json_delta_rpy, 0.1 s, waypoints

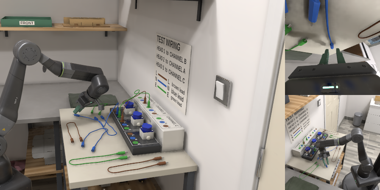R 502 -61 35, -13 65 -75, -98 -19 1, 24. Base. Camera -481 -1269 636, 75 59 -31, 63 -78 4

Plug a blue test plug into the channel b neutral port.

{"arm": {"position": {"x": -0.1, "y": 2.9, "z": -16.2}, "rotation": {"roll": -0.4, "pitch": 0.0, "yaw": 0.4}}, "base": {"forward": 0.7, "left": -0.6, "turn_left": 0.0}}
